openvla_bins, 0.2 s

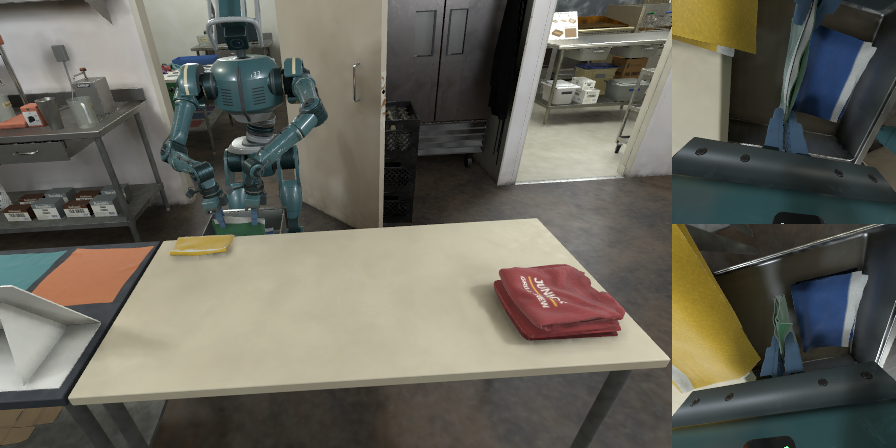R -416 -2 1391, 18 84 52, -3 -52 85, 5. L -299 -11 1388, -9 84 53, -2 -53 85, 5. Base. Camera 1524, -5 -85 -53

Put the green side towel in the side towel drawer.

128 134 139 128 128 128 0 128 135 140 130 129 126 0 128 128 128
